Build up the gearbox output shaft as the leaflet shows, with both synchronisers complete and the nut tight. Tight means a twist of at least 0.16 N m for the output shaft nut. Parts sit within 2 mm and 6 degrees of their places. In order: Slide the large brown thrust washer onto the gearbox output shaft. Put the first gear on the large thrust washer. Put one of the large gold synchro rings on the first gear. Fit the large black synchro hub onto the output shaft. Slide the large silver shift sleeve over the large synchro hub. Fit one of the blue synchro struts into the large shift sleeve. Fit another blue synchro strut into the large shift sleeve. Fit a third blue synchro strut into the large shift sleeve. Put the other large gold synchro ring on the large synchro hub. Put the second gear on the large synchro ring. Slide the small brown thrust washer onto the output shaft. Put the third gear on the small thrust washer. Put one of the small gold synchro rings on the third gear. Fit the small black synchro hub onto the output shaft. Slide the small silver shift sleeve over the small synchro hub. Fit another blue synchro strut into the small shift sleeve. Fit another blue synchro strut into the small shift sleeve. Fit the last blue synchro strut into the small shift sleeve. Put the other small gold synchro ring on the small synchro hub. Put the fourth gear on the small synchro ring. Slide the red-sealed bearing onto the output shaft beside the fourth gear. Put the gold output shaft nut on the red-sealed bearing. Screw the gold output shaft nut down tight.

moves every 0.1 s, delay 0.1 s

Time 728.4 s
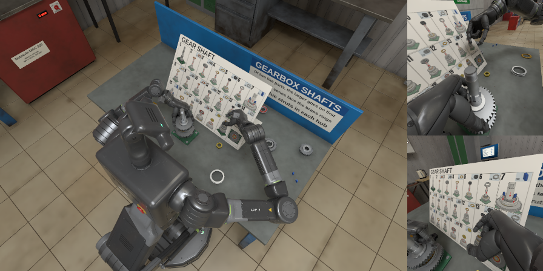C560 R528737409434570529541501591018t515524624i515570625m506544574r490540566l478539559e573727301 L476757418509587451402500482059t514504625i514404626m506455563r490457556l478458551e383754417

Lt500501500i500499500
Li499498500
Lt500501500i500499500
Li500499500
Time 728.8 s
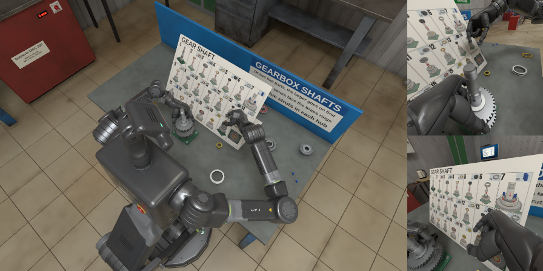C560 R528737409434570529541501591018t515524624i515570625m506544574r490540566l478539559e573727301 L476758418509587451402500482065t514507624i514400625m506455563r490457556l478458551e383754417

Lt501503499i501495499m500500502r500501501l500501501
Lt501504499i501494498m500501506r500500503l501503503
Lt501504499r500501504l501502505
Lm500500506r500503504l500501503
Lm500500506r500502505l500499504
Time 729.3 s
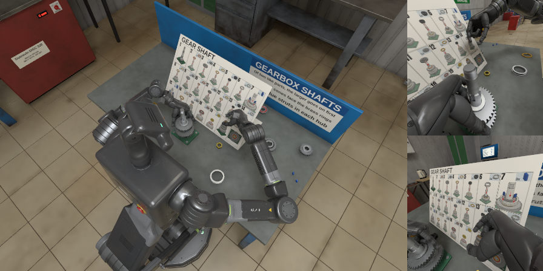C560 R528737409434570529541501591018t515524624i515570625m506544574r490540566l478539559e573727301 L476758418509587451402500482071t515512623i515395623m506456568r490458559l478460554e383754417

Lr500501505l501501504
Lr500500504l501501504
hold
Lm500500501r500500501
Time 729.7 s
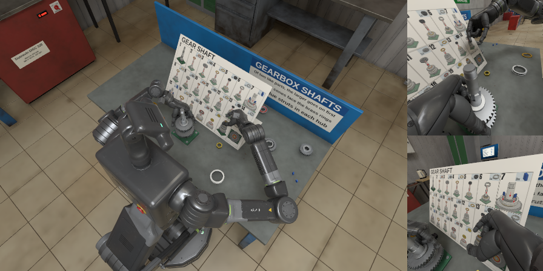C560 R528737409434570529541501591018t515524624i515570625m506544574r490540566l478539559e573727301 L476758417509587451402500482072t515512623i515394623m506456574r490460566l479461559e383754417

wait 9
L500500500
hold
hold
hold
L499499499
hold
hold
hold
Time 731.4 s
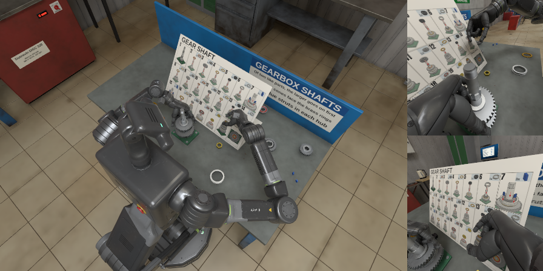C560 R528737409434570529541501591018t515524624i515570625m506544574r490540566l478539559e573727301 L475758418509587451402500482072t515512623i515394623m506456574r490460566l479461559e382754416

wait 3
L500493502
L499488507
L497488517
L495493526
L492495533
